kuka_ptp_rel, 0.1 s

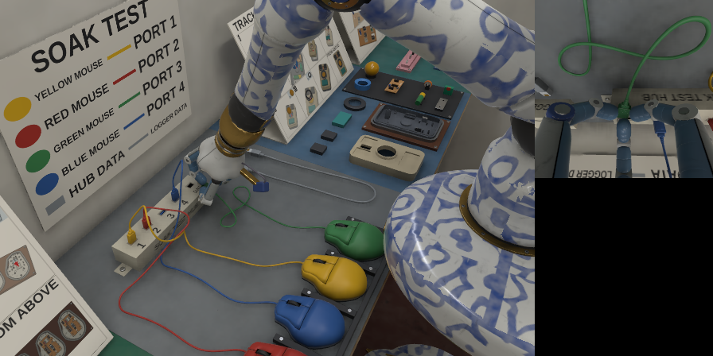R joints -33 51 -31 113 -60 -16 23, 591 49 43, 47 -3 -88, 47 86 22, 12, tips 0 -16 132, 12 10 132, -9 5 130. Torso joints 586. Base. Camera 131 616 675, 37 -66 -65, -87 -49 0

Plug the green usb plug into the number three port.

PTP_REL {A1 -0.12, A2 0.33, A3 -0.14, A4 -0.09, A5 0.35, A6 -0.21, A7 -0.15}
GRIP(0.2)
SET_thumb({thumb_x 0.0, thumb_y -0.9, thumb_z 0.3})
SET_index({index_x 0.7, index_y 1.0, index_z 0.6})
